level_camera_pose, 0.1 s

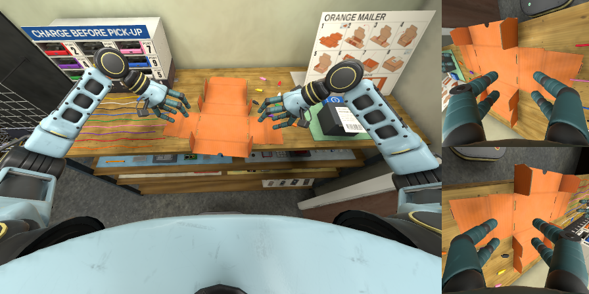R 167 407 334, -54 83 11, -84 -55 2, 55, tips 18 -36 131, 19 35 131, -19 36 131, -19 -36 131. L -149 407 361, 55 83 2, -83 55 12, 55, tips 19 36 131, 19 -35 131, -19 -35 131, -19 36 131. Base. Camera 1352, 0 88 48, 100 0 0
R542602334446583511416445502055t500500500i500500500m500500500r500500500 L463602340555583502417555512055t500500500i500500500m500500500r500500500 B500500500

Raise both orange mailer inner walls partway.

R554610338446583515416446500055 L451610347555583506417554514055t500501500
